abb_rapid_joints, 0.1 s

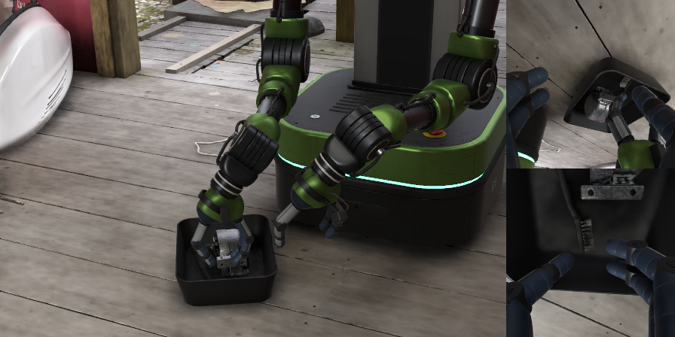R joints -13 4 80 -37 -69 -109, 516 -181 86, -1 1 -100, -65 76 1, 31, tips 0 -25 145, 12 23 146, -12 23 146. L joints -16 10 87 32 -64 160, 522 -5 179, -19 -27 -94, 79 -61 1, 82, tips 0 50 145, 12 -49 147, -12 -49 147. Torso joints 10. Camera 1766 519 939, -81 -41 -42, -44 90 -3
T_ROB_R: MoveAbsJ [-13.2,4.3,80.3,-37.1,-68.8,-108.5], vmax, fine, tool0;
T_ROB_R: g_MoveTo 31.4;
T_ROB_R: Set_thumb [0.0,-25.4,144.9];
T_ROB_R: Set_index [11.5,23.0,146.2];
T_ROB_R: Set_middle [-11.5,23.2,146.1];
T_ROB_L: MoveAbsJ [-15.9,9.8,86.6,32.0,-64.5,159.8], vmax, fine, tool0;
T_ROB_L: g_MoveTo 81.8;
T_ROB_L: Set_thumb [0.0,50.3,145.0];
T_ROB_L: Set_index [11.5,-48.6,146.5];
T_ROB_L: Set_middle [-11.5,-48.6,146.7];
Set_torso [10.3];

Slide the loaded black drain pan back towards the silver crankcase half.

T_ROB_R: MoveAbsJ [-15.1,1.8,89.7,-32.3,-79.4,-108.2], vmax, fine, tool0;
T_ROB_R: g_MoveTo 34.7;
T_ROB_R: Set_thumb [0.0,-26.4,145.4];
T_ROB_R: Set_index [11.5,25.8,146.9];
T_ROB_R: Set_middle [-11.5,25.2,146.8];
T_ROB_L: g_MoveTo 82.0;
T_ROB_L: Set_index [11.5,-48.7,146.6];
T_ROB_L: Set_middle [-11.5,-49.0,146.2];
